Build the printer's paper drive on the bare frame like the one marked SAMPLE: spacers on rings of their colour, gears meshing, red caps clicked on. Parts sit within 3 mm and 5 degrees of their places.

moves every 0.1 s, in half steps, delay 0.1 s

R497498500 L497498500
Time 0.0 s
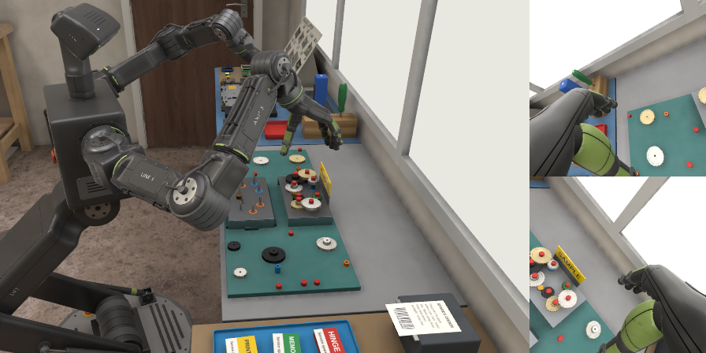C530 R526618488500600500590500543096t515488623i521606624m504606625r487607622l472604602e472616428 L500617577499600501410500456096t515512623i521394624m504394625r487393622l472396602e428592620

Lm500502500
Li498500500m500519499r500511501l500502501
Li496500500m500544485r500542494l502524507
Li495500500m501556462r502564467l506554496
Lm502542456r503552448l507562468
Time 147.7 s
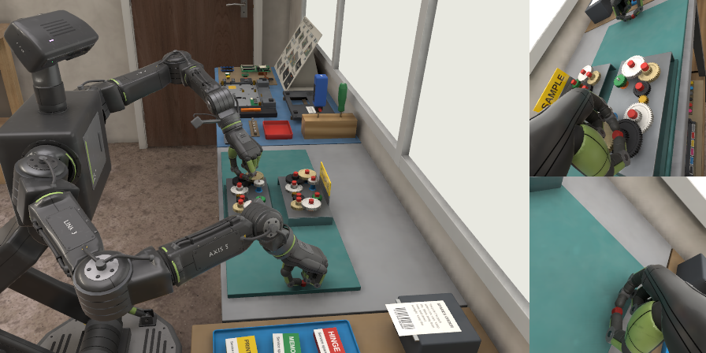C530 R524680441499600499596501528002t518534606i519557608m506545563r490543556l478542551e438635393 L486666536500600500427500569002t518466606i519444608m507455563r490456555l478458550e431611618

hold
Lt502478487i504520487
hold
hold
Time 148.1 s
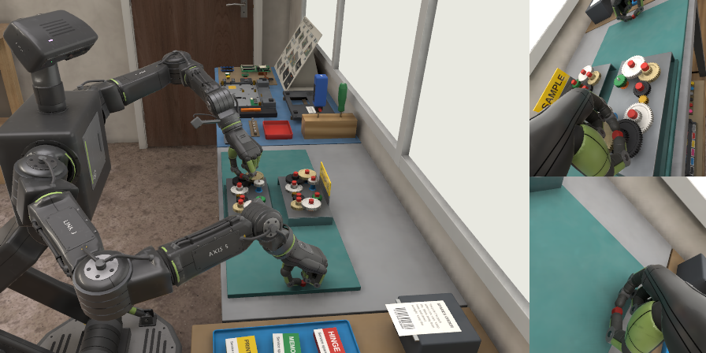C530 R524680441499600499596501528002t518534606i519557608m506545563r490543556l478542551e438635393 L487666535500600500427500569002t518466606i519444607m507455563r490456555l478458550e431611618

L496524502
L496526502
L496528502
hold
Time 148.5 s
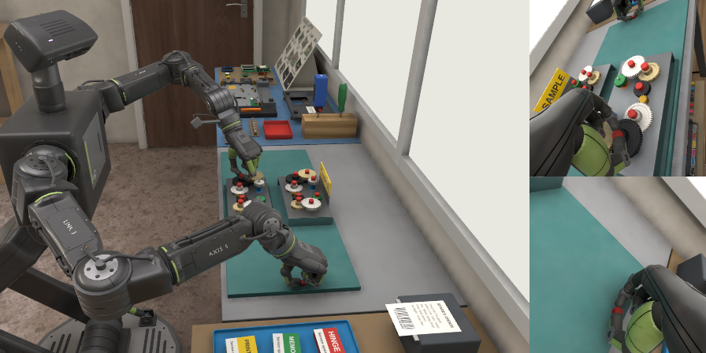C530 R524680441499600499596501528002t518534606i519557608m506545563r490543556l478542551e438635393 L487666536501600500427501569002t518466606i519443607m507455563r490456555l478458550e431611618

hold
L496526502
L496516502
L496504502
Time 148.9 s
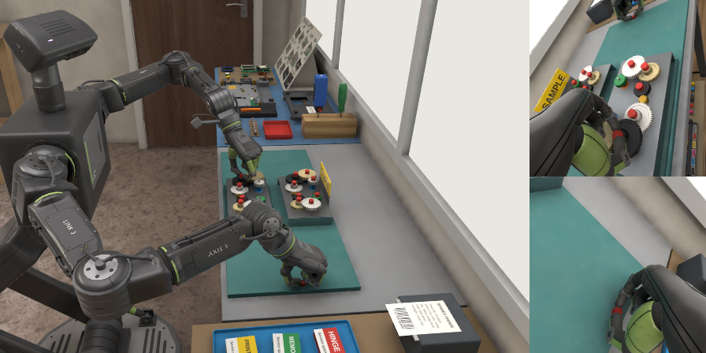C530 R524680441499600499596501528002t518534606i519557608m506545563r490543556l478542551e438635393 L487666536501600500427501569002t518466606i519443607m507455563r490456555l478458550e431612618

L496498502
L496494502
L496492502
Lt502480487i504519486
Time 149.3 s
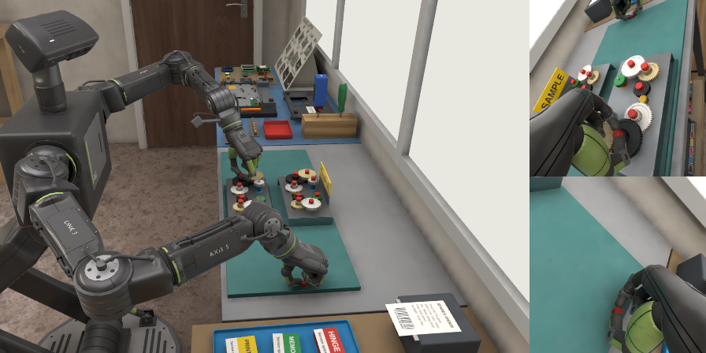C530 R524680441499600499596501528002t518534606i519557608m506545563r490543556l478542551e438635393 L486665536499600501427499569002t518466607i519443608m507455563r490456555l478458550e431611618

Lt502482489i504518488
Rt501505498 Lt502482488i504518487
Rt502505497 L499498502t501485491i503515490
Lt500495497i501506497
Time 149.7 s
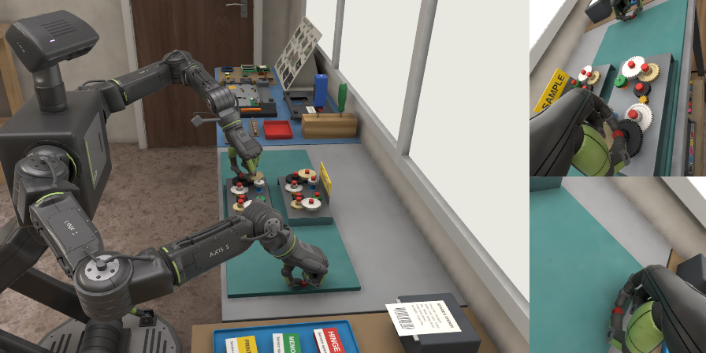C530 R524680441499600499596501528002t518534606i519557608m506545563r490543556l478542551e438635393 L486665536499600501428499569001t518465607i518443609m507455563r490456555l478458550e431611618

Lt500501500i500499500
Rt500505498 Lt500504501i499497500
L499496502t500496498i501504498m500502511r500503511l501503509
Lt501487493i503513493m500502509r500503508l501503507
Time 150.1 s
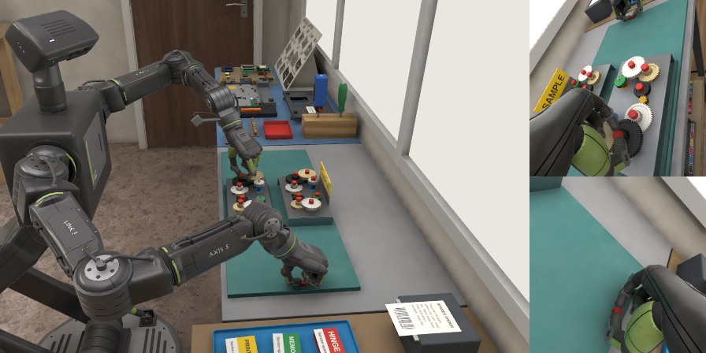C530 R524680441499600499596501528002t519534606i519557608m506545563r490543556l478542551e438635393 L486665536499600501427499569004t518467607i518442609m507455563r490456555l478458550e431611618

Lt502479488i504519488m500501504r500502504l501501504
Lt502478486i502521485m500500497r500500497l501499498
Lt504478486i499519486
Lm500500497r500500497l500500498
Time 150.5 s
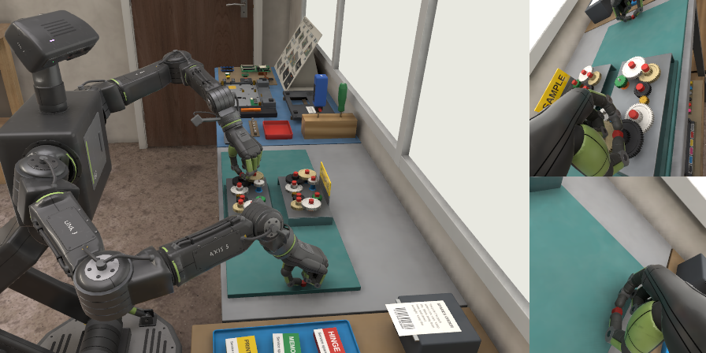C530 R524680441499600499596501528002t518534606i519557608m506545563r490543556l478542551e438635393 L486664536499600500428499569000t517465606i521444609m507456569r490459562l479460556e431611618

Li504521484m500500497r500499497l500500498
Lm500500497l500500498
hold
L500502503m500499498r500499498l500499498
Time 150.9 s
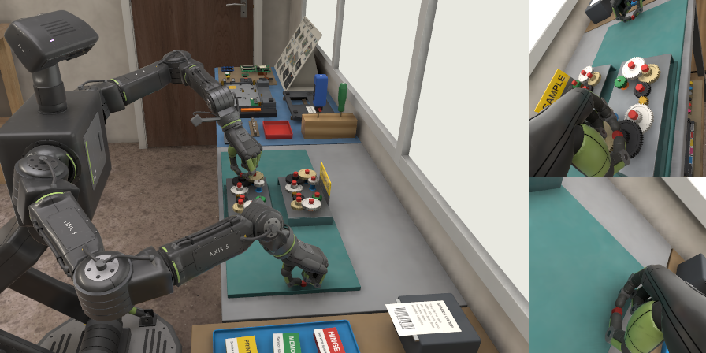C530 R524680441499600499596501528002t518534606i519557608m506545563r490543556l478542551e438635393 L486664535499600501428499569001t518465607i519443609m507457565r490459558l479460553e431611618

L500504503
L500508503
L500512503
L500514503
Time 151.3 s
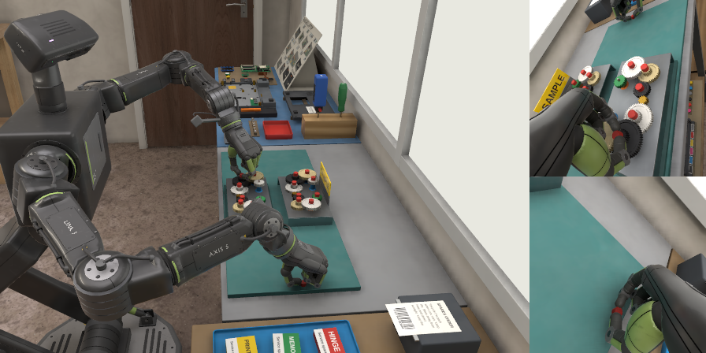C530 R524680441499600499596501528002t518534606i519557608m506545563r490543556l478542551e438635393 L486665535500600500428499569001t518466607i519443609m507456563r490458556l478459551e431611618

L499516502
hold
L499512504
L500504503
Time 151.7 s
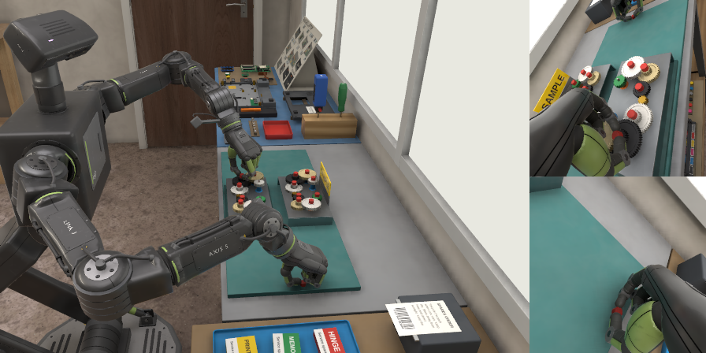C530 R524680441499600499596501528002t518534606i519557608m506545563r490543556l478542551e438635393 L486665535500600500427500569001t518466606i519444608m507456563r490458556l478459551e431612618

L500496503
L500492503
L500488503
hold
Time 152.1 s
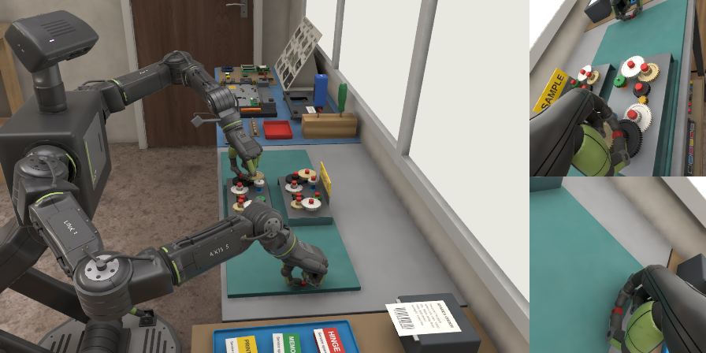C530 R524680441499600499596501528002t518534606i519557608m506545563r490543556l478542551e438635393 L486665536499600501428499569001t518466607i519444609m507456563r490458556l478459551e431611618

hold
hold
L497494500
L497498500t502483490i503517488
L499500502t501494497i501506497
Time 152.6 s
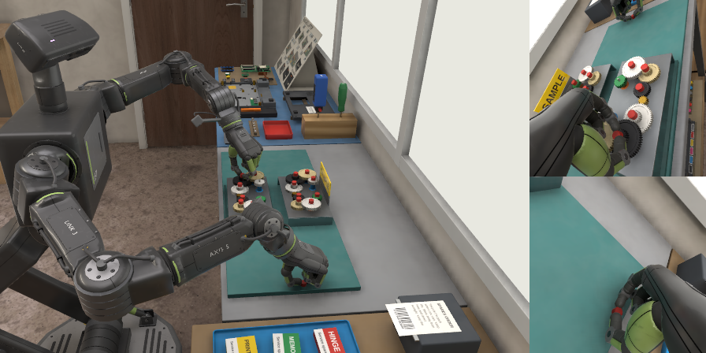C530 R524680441499600499596501528002t518534606i519557608m506545563r490543556l478542551e438635393 L487665535500600501427499569001t518465607i519443609m507456563r490458556l478459551e431611618

Lt500501500i500499500
Lt500504501i499497500
Lt499505501i499494500
Lt499506499i499492499m500501505r500500503l500501502
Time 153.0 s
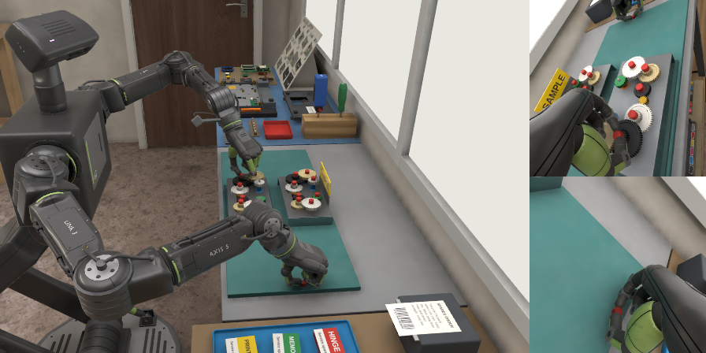C530 R524680441499600499596501528002t518534606i519557608m506545563r490543556l478542551e438635393 L487665536500600500427499569004t519468608i519442609m507456563r490458556l478459551e431611618

Lt499503499i499495499m500501507r500501504l500502505
Lt500499499i500498499m500501507r500502507l500501504
R499498502 Lt500497499m500500506
R496488505 Lr500501505l501500502
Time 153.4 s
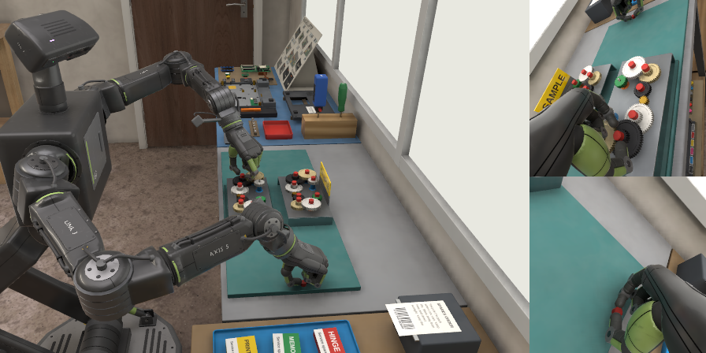C530 R524680441499600499596501528002t518534606i519557608m506545563r490543556l478542551e438635393 L487665536500600501427499569011t518472607i518435608m507457570r490459561l478461555e431611618

R493478512501502498500 L497496500i500501500r500500502
R487472538501504498500 L496488502500496500500r500500502l500500502e498488499
R478472563500506500500 L501478506500488500500t500502500i500499500m499500501l500500502e498478496
R470472583500506500500 L520476517500476500500
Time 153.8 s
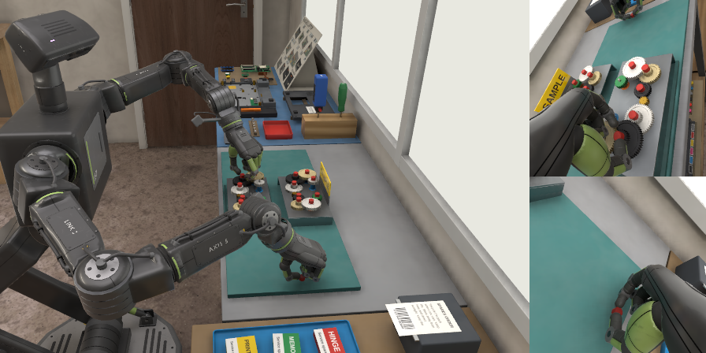C530 R523677445499600500597501526002t518534606i519557608m506545563r490543556l478542551e439634394 L487664536499600501427499568008t518469606i518436608m507457573r490460565l479460557e431610618

R467472590500506500500 L539480532500466500500
R466474595500506500500 L555492544500462500500l500500501
R466474595500506500500e540488540 L564502548500462500500
R466476595500506500500e542488547 L564512548501462498500
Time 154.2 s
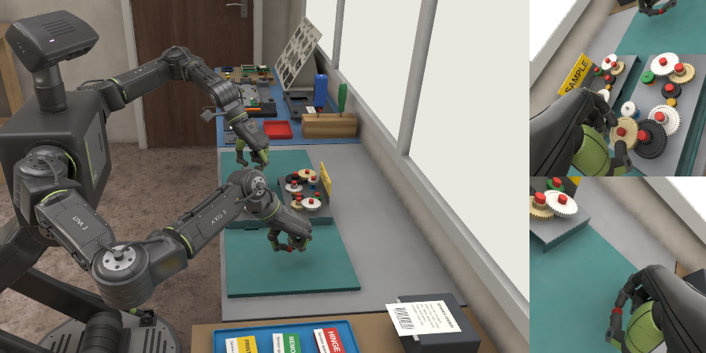C530 R517672461499600500597501522002t518534606i519557608m506545563r490543556l478542551e445634399 L492660540499600501415499553010t518471606i518435608m506457574r490460566l479461559e431608617

R465476594500506500500 L561520548501462498500
R464478595499506502500 L559530544501462498500
R465480596500506500500 L554540541501460498500
R465482596500506500500 L539544532501460498500
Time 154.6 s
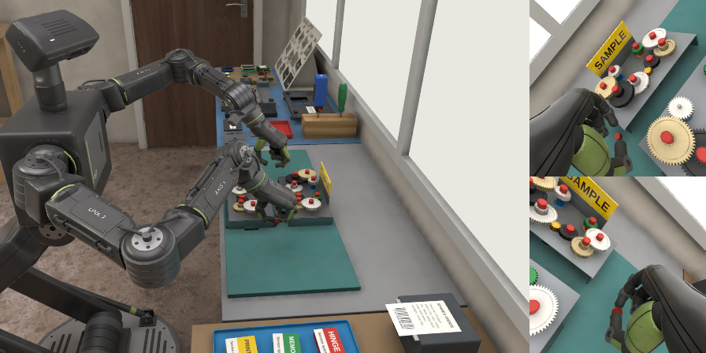C530 R509667484499600500599501517002t518534606i519557608m506545563r490543556l478542551e454632411 L508665552499600501403499523011t518472606i518435608m506457574r490460566l478461559e434609615

R466486592500506500500 L523544520500462500500
R469490582500506500500 L511532508501468498500e518510479
R475496566500504500500 L503520502501474498500e513502482
R483502542500504500500e514494541 L500506500501484498500e508500489
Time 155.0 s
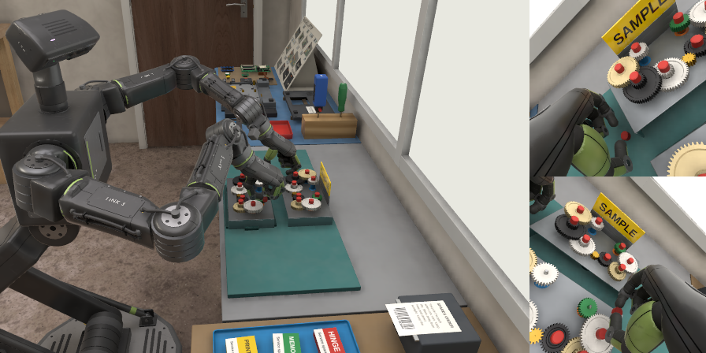C530 R502664504499600500599501512002t518534606i519557608m506545563r490543556l478542551e462631427 L514675557499600501400499496011t518472606i518435608m506457574r490460566l478461559e438613611

R489506522
R494502508 L498498499
hold
hold
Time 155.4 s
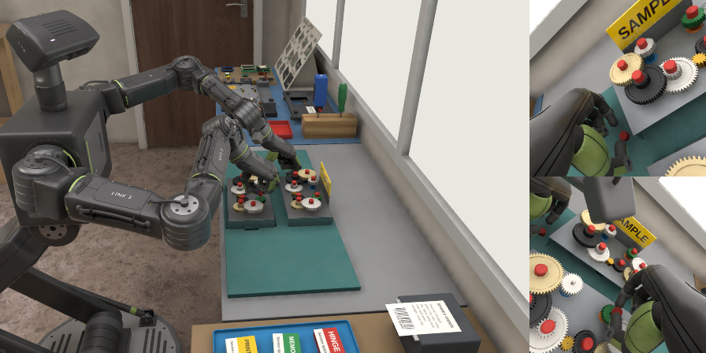C530 R500665510499600500599501511002t518534606i519557608m506545563r490543556l478542551e464631433 L515676557499600501401499489011t518472606i518435608m506457574r490460566l478461559e439613609

hold
hold
R498500499
R500500497 L497498498
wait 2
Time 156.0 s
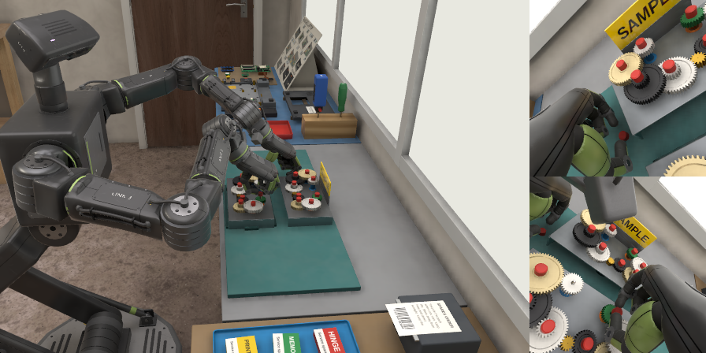C530 R500665510499600500599501511002t518534606i519557608m506545563r490543556l478542551e464631433 L515676557499600501401499489011t518472606i518435608m506457574r490460566l478461559e439613609

hold
R500500497 L498502499
R501500498 L500506497
R501502498 L500510497
R500504500 L498512499
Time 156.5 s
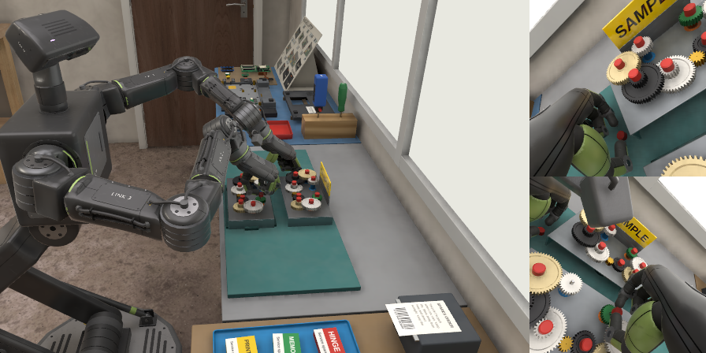C530 R500666510499600500599501511002t518534606i519557608m506545563r490543556l478542551e464631432 L515677557499600501401499489011t518472606i518435608m506457574r490460566l478461559e439613609

R498508499 L497510500
R497508500 L497506500
L498502499
hold
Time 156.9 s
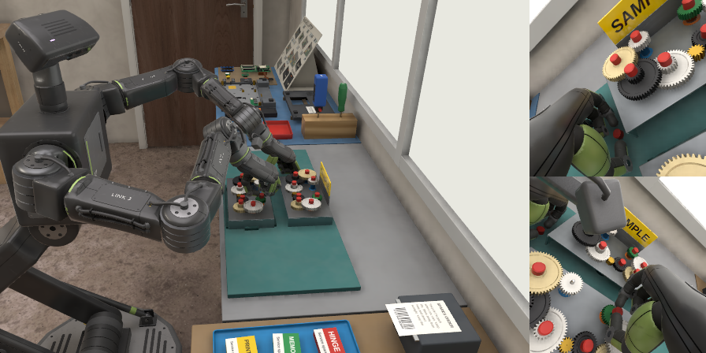C530 R500667510500600500599500511002t518534606i519557608m506545563r490543556l478542551e464632432 L514679557499600501401499489011t518472606i518435608m506457574r490460566l478461559e439615609

hold
L498498499t500495500i500505500
hold
Li500505500
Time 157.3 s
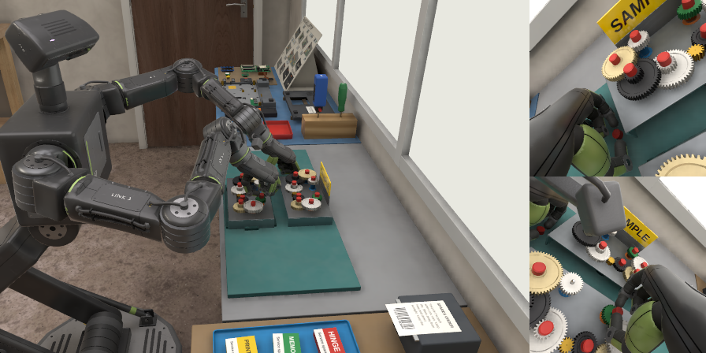C530 R501667510500600500599500511002t518534606i519557608m506545563r490543556l478542551e464632432 L515679557499600501401499489008t518470606i518437608m506457574r490460566l478461559e439615609

Li501506500
Lt500499500
Lt500498500i501506499
Lt500501499i500502498
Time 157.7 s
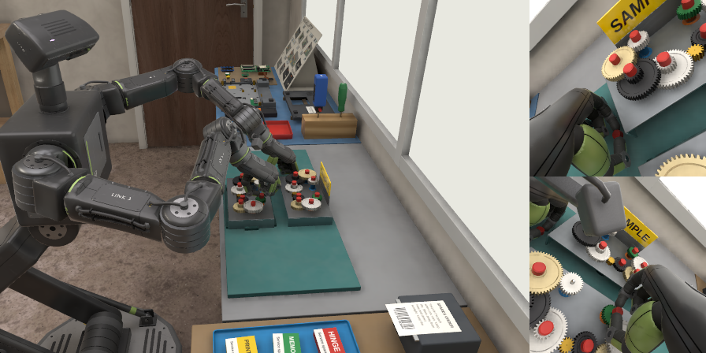C530 R501667510500600500599500511002t518534606i519557608m506545563r490543556l478542551e464632432 L515679557499600501401499489002t518467607i519442609m506457574r490460566l478461559e439615609

Lt500498498i500503497m500500498r500500498l501500498
Lt501495497i501505497m501500497r500500497
Ll501500497
Lt500494498i501506498m500500497r500500497
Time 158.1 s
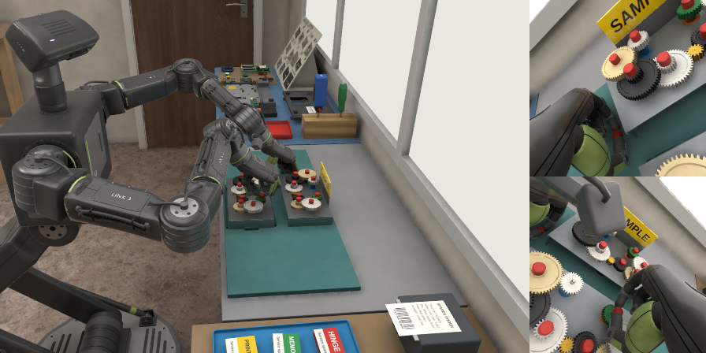C530 R501667510500600500599500511002t518534606i519557608m506545563r490543556l478542551e464632432 L515679557499600501401499489001t518466606i519443608m506457572r490460564l479461558e439615609

Li501507497m500500497r500500497l500500498
Lm500500497l500500498
Lm500500497r500500497l500500498
hold
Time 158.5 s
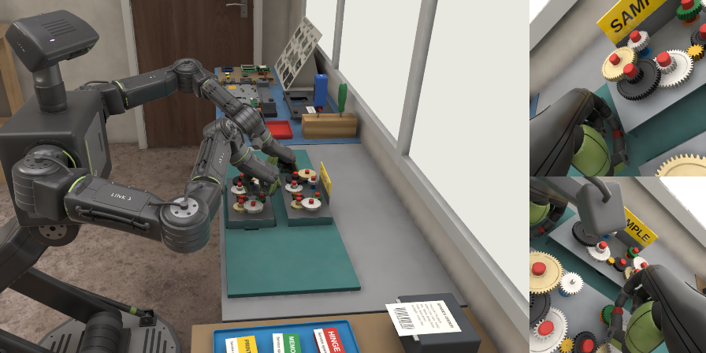C530 R501667510500600500599500511002t518534606i519557608m506545563r490543556l478542551e464632432 L515679556499600501401499489001t518466606i519443608m507457568r491460560l479460555e439615609

Lm500500497r500499497l500499498
R496500499
R496494499 Lm500500497l500499498
Lm500499498r499499499l500499498
R498496503
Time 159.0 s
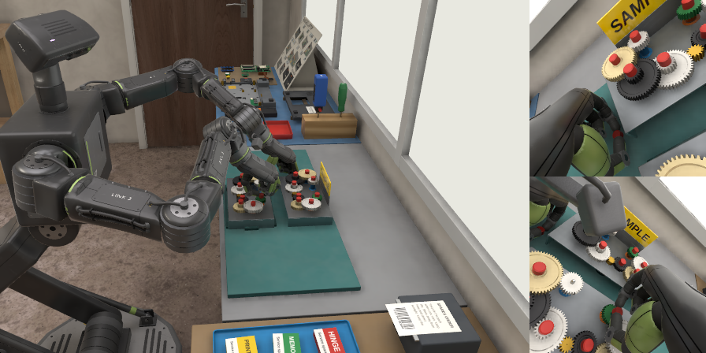C530 R500666510499600500599501511002t518534606i519557608m506545563r490543556l478542551e464632433 L515679556499600501401499489001t518466606i519443608m507457565r491459558l479459553e439615609

R498502503
R497508500 Lt501494497m500499499r500499499
hold
hold
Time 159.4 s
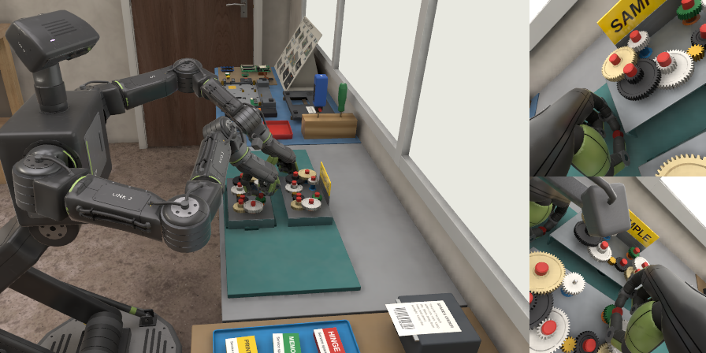C530 R500667510499600500599501511002t518534606i519557608m506545563r490543556l478542551e464632433 L515679557499600501401499489002t518466606i519443608m506456563r490458557l478459551e439615609

hold
R498500499t501511494i501490494m500500501r500500501
R498504499t502518489i503484489l501500501
R498508499t503520487i504481487
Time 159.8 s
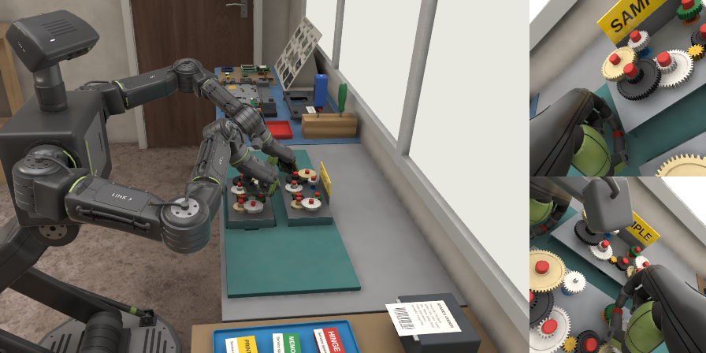C530 R500668510499600500599501511002t518534606i518557608m506545563r490543556l478542551e464632433 L515679557499600501401499489002t518466606i519443608m506455563r490458556l478459551e439615609

R498514499t503522487i505480487
R498516499r500500499l500500499
R500518497t503521487m500500499
hold
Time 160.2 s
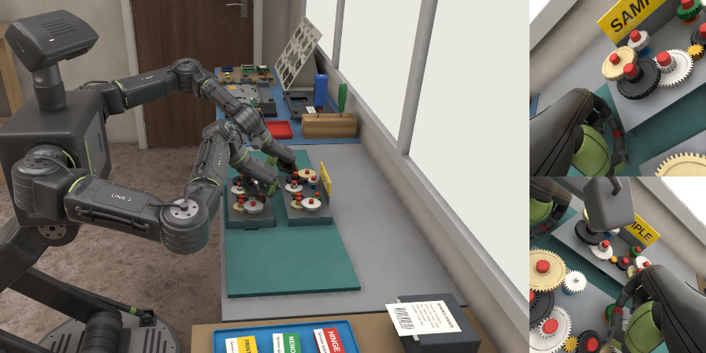C530 R500668510500600501599500511002t518534606i518557608m506545563r490543557l479542552e464633433 L514679557499600501401499489002t518466606i519443608m506455563r490458556l478459551e440615609

R500516497
R500510497
R500502497
R500498497
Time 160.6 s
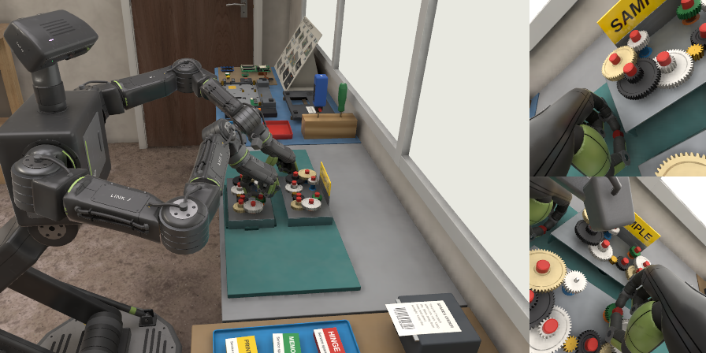C530 R500668510500600501599500511002t518534606i518557608m506545563r490543556l478542551e464633433 L514679557499600501401499489002t518466606i519443608m506455563r490458556l478459551e440615609

R498496499
R498496499t502522486i505480485r500501500
Rt502520487i505481486
Rt501516490i503485490m500501499r500501499
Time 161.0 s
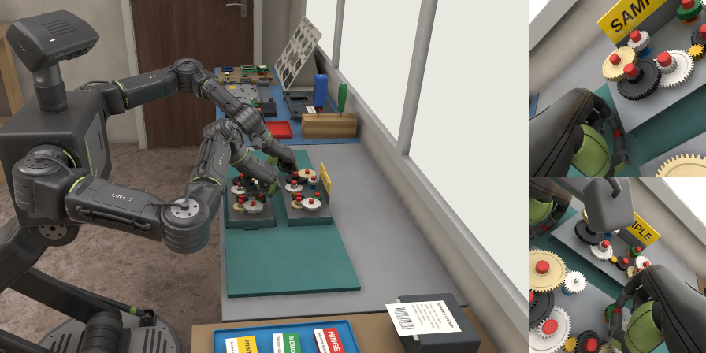C530 R500668510499600500599501511002t518534607i518556609m506545563r490543556l478542551e464633433 L515679557499600501401499489002t518466606i519443608m506455563r490458556l478459551e439615609

Rt500511493i502489493l500501499
Rt500508496i501492496
Rt500503499i500497499m500499500l500500501
Rt500499500i500501500m500499501r500500501l500499501
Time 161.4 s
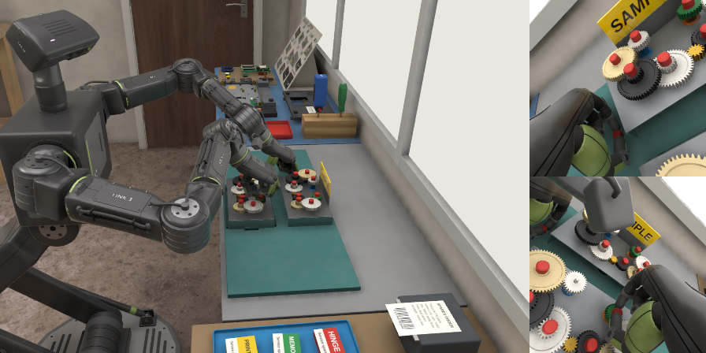C530 R500668510499600500599501511002t518534607i518556609m506546562r490544555l478543550e464633433 L515679557499600501401499489002t518466606i519443608m506455563r490458556l478459551e439615609

Rt500497500i499503500
Rt500495500i499505500
Rt500494501i499508499m500499505r500499502l500500501
R498498499t500498500i500505499m500498507r500497504l501498505
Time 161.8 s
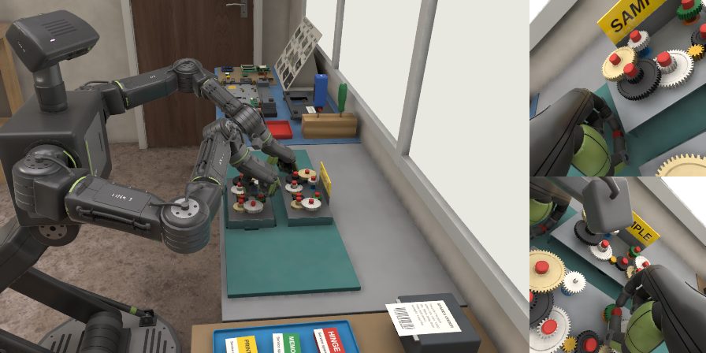C530 R500668510499600500599501511008t518530607i518560609m506545563r490543556l478542551e464633433 L515679557499600501401499489002t518466606i519443608m506455563r490458556l478459551e439615609

Rt500501499m500499509r500498507l501499504
Rr500500505l501498506
Rm500501504r500500504
R498496499m500501502
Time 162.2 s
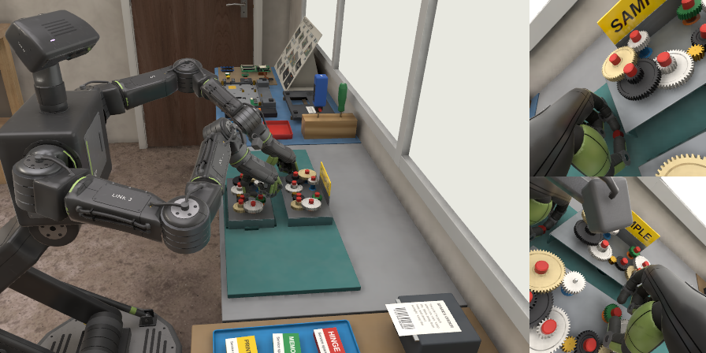C530 R500668510499600500599501511009t518529606i518564608m506543572r490541563l478539557e464633433 L515679557499600501401499489002t518466606i519443608m506455563r490458556l478459551e439615609

R498488496m500500502r500500502l500500502
R497478490t499497500i499503500r500500502
R497472468
R498468443r500499501 L498496499
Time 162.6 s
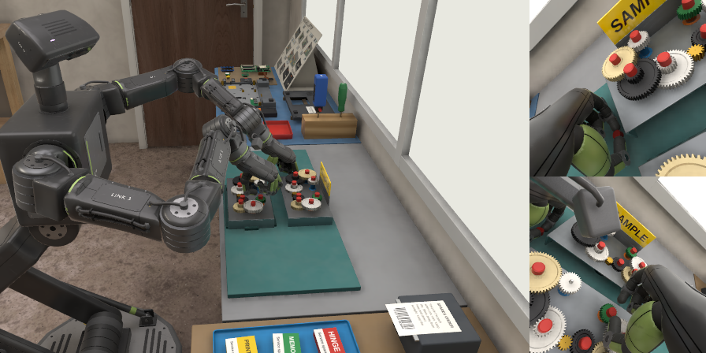C530 R500665509499600500599501511011t518528606i518566608m506543574r490541565l478539559e464632432 L515679557499600501401499489002t518466606i519443608m506455563r490458556l478459551e439615609

R496468422e476482435 L498486499
R495468414e468482426 L497472498e497486500
R494468411e462486427 L491452488500504500500e494472501
R496468412 L485436476500508500500
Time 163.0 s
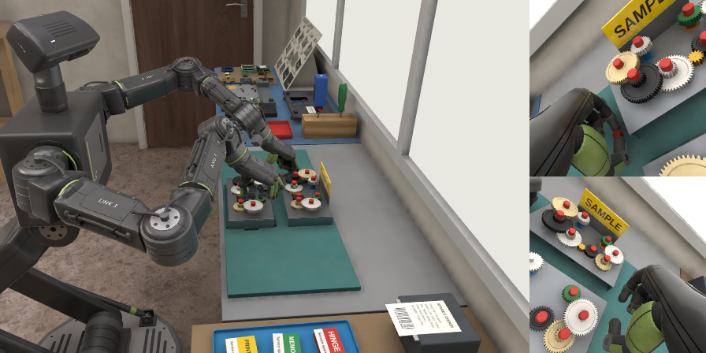C530 R500658492499600500599501511013t517527606i517567608m506543574r490540566l478539559e459628419 L514675556499600501401499489002t518466606i519443608m506455563r490458556l478459551e439614609

R495472416 L471438456500510500500
R496472422 L458444436500512500500
R497476438 L451456426500512500500
R498482456 L450468423500512500500e512474471
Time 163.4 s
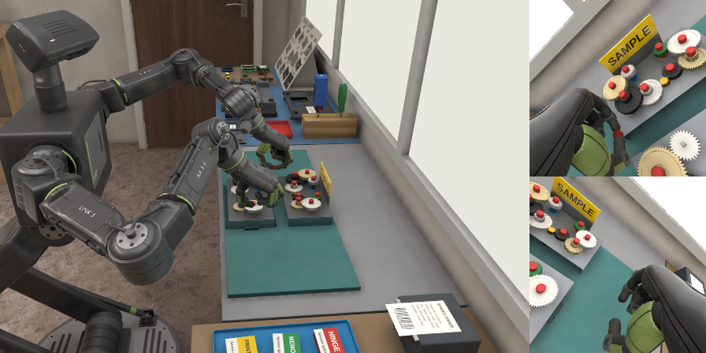C530 R499652474499600500599501510013t517527606i517567608m506543574r490540566l478539559e450627404 L508663545499600501400499497002t518466606i519443608m506455563r490458556l478459551e439607608

R497490478 L456484432499512502500e513480470
L462496444499510502500
R499498502 L475506464500508500500
L486510482500506500500
